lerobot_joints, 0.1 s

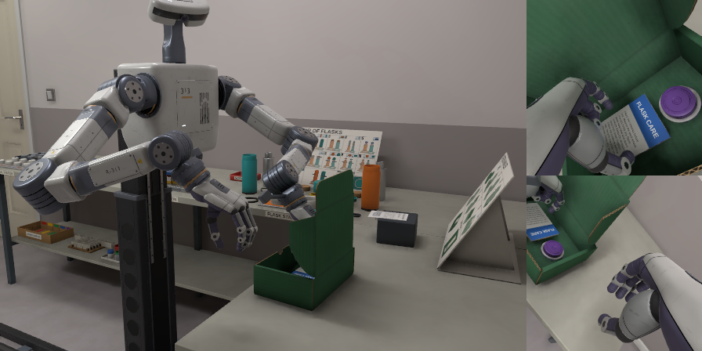R joints 14 55 -6 108 64 -69 -6, 529 -353 963, 5 2 -100, 90 43 5, 31, tips 15 23 124, 21 69 125, 4 69 125, -13 69 122, -27 73 110. L joints 62 2 -87 74 26 -75 80, 585 -98 849, 0 0 -100, -100 0 0, 43, tips 16 -7 121, 15 -86 120, 6 -45 64, -10 -43 57, -22 -41 51. Torso joints 744. Base. Camera 1060 -1052 1280, -53 82 -20, 84 55 0
{"right_j1.pos": 14.2, "right_j2.pos": 55.1, "right_j3.pos": -6.4, "right_j4.pos": 108.4, "right_j5.pos": 63.6, "right_j6.pos": -69.0, "right_j7.pos": -5.6, "right_grip.pos": 32, "right_thumb_x.pos": 15.1, "right_thumb_y.pos": 23.2, "right_thumb_z.pos": 124.1, "right_index_x.pos": 20.6, "right_index_y.pos": 69.5, "right_index_z.pos": 125.2, "right_middle_x.pos": 3.7, "right_middle_y.pos": 68.9, "right_middle_z.pos": 125.3, "right_ring_x.pos": -12.6, "right_ring_y.pos": 69.5, "right_ring_z.pos": 121.6, "right_little_x.pos": -27.1, "right_little_y.pos": 73.0, "right_little_z.pos": 109.6, "left_j1.pos": 62.2, "left_j2.pos": 1.8, "left_j3.pos": -87.3, "left_j4.pos": 74.2, "left_j5.pos": 26.1, "left_j6.pos": -75.3, "left_j7.pos": 80.0, "left_grip.pos": 45, "left_thumb_x.pos": 15.7, "left_thumb_y.pos": -6.9, "left_thumb_z.pos": 120.9, "left_index_x.pos": 14.6, "left_index_y.pos": -85.8, "left_index_z.pos": 120.0, "left_middle_x.pos": 6.1, "left_middle_y.pos": -44.5, "left_middle_z.pos": 63.7, "left_ring_x.pos": -10.2, "left_ring_y.pos": -42.7, "left_ring_z.pos": 56.5, "left_little_x.pos": -22.2, "left_little_y.pos": -41.3, "left_little_z.pos": 51.2, "t1.pos": 743.7, "forward.pos": 0.0, "left.pos": 0.0, "turn_left.pos": 0.0}

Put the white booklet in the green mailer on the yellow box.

{"right_j1.pos": 15.8, "right_j2.pos": 55.5, "right_j3.pos": -6.6, "right_j4.pos": 109.4, "right_j5.pos": 64.0, "right_j6.pos": -70.6, "right_j7.pos": -4.3, "right_grip.pos": 27, "right_thumb_x.pos": 15.1, "right_thumb_y.pos": 25.2, "right_thumb_z.pos": 124.1, "right_index_x.pos": 20.6, "right_index_y.pos": 68.4, "right_index_z.pos": 125.2, "right_middle_x.pos": 3.7, "right_middle_y.pos": 67.9, "right_middle_z.pos": 125.3, "right_ring_x.pos": -12.6, "right_ring_y.pos": 69.9, "right_ring_z.pos": 121.6, "right_little_x.pos": -27.1, "right_little_y.pos": 71.3, "right_little_z.pos": 109.5, "left_j1.pos": 65.5, "left_j2.pos": 3.5, "left_j3.pos": -86.0, "left_j4.pos": 80.6, "left_j5.pos": 28.6, "left_j6.pos": -80.1, "left_j7.pos": 79.5, "left_grip.pos": 52, "left_thumb_x.pos": 14.7, "left_thumb_y.pos": -1.9, "left_thumb_z.pos": 123.9, "left_index_x.pos": 14.6, "left_index_y.pos": -91.8, "left_index_z.pos": 125.0, "left_middle_x.pos": 6.1, "left_middle_y.pos": -43.5, "left_middle_z.pos": 69.7, "left_ring_x.pos": -10.2, "left_ring_y.pos": -40.7, "left_ring_z.pos": 60.5, "left_little_x.pos": -21.2, "left_little_y.pos": -40.3, "left_little_z.pos": 55.2, "t1.pos": 742.0, "forward.pos": 0.0, "left.pos": 0.0, "turn_left.pos": 0.0}
